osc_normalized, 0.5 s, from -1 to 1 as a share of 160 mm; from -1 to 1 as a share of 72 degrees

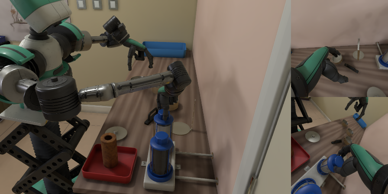R 555 -137 201, 0 -1 -100, -25 97 -1, 34, tips 16 22 124, 24 71 125, 6 72 125, -10 43 56, -22 42 50. L 432 135 272, 15 -31 -94, -89 -45 0, 84, tips 15 3 124, 23 -96 126, 7 -96 126, -10 -40 66, -21 -39 59. Base. Camera 572 -840 656, -10 87 -48, 99 12 0

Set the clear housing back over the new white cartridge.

[0.001, 0.005, 0.009, 0.004, -0.004, -0.740, 0.60, -0.002, -0.007, 0.006, 0.002, 0.007, 0.001, 0.000, 0.000, 0.000, 0.000, 0.000, 0.000, 0.000, 0.000, 0.000, 0.000, 0.000, 0.000, 0.000, 0.000, 0.000, -0.76, 0.000, 0.000, 0.000, 0.000, 0.000, 0.000, 0.000, 0.000, 0.000, 0.000, 0.000, 0.000, 0.000, 0.000, 0.000, 0.000, 0.000, 0.000]
